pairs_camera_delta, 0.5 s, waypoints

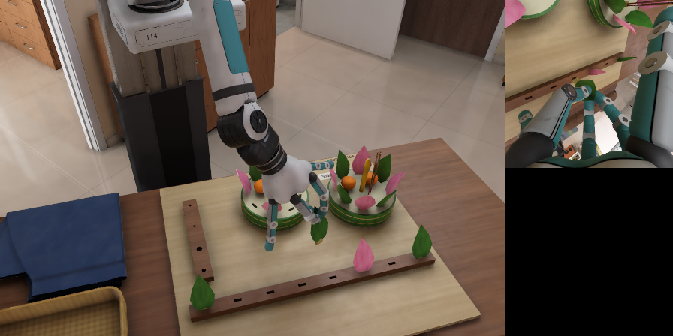R 125 90 866, 57 65 51, 55 16 -82, 5, tips 0 -7 146, 112 -36 130, 7 10 147, -7 11 147, -108 -35 133. Base. Camera 818, -1 -75 -67

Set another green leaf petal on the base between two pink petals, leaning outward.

position x=-62 y=-71 z=+7 rotation rx=+0.7 ry=-24.3 rz=-22.1 grip=-5 thumb thumb_x=+0 thumb_y=+5 thumb_z=-3 index index_x=+2 index_y=+0 index_z=-1 middle middle_x=-3 middle_y=-4 middle_z=-2 ring ring_x=+2 ring_y=-2 ring_z=-2 little little_x=-4 little_y=-1 little_z=-4 | base forward=+0 left=+0 turn_left=+0.0
